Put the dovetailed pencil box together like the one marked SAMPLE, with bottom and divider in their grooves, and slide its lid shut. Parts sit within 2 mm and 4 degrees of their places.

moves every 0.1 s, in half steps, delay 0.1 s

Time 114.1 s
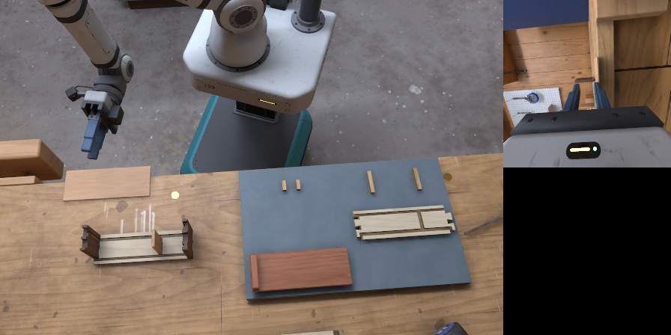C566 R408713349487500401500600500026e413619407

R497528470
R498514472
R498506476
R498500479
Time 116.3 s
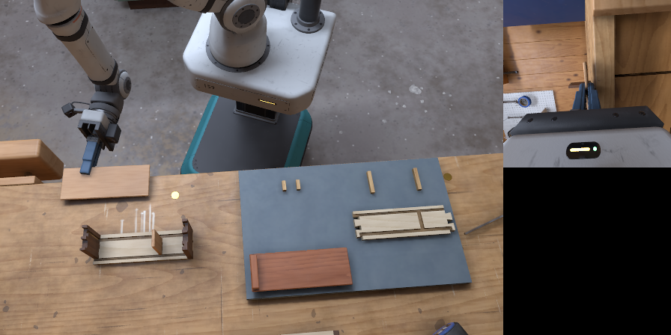C566 R407713339486505401497600506004e416619397

R514410478538504533500
R518406471542504538500
R520410465543506539500
R525416459543506533500
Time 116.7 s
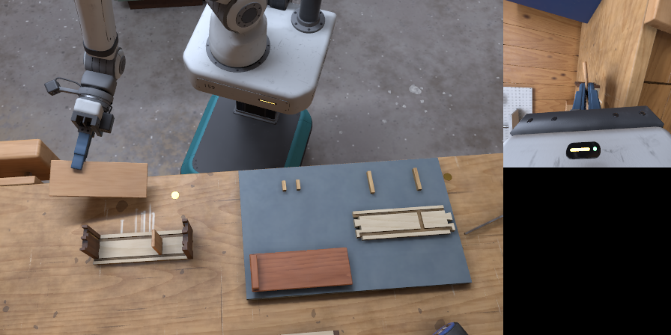C566 R410695334479528406474591532004e444594404

R526422457539508528500
R526428454535508523500
R527436453534508517500
R527442453535510510500
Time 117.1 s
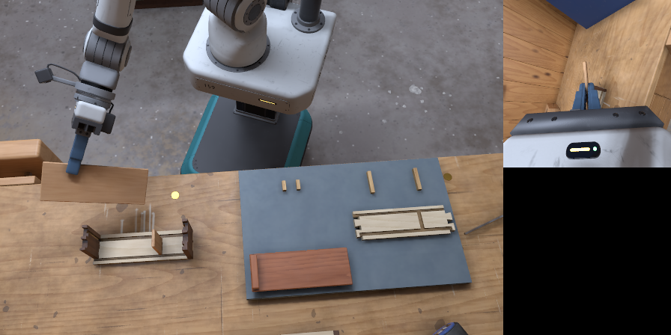C566 R415679324467546418461572557004e474581415

R529448454535512506500
R531456454536510499500
R533466455536512494500
R531474458538514488500
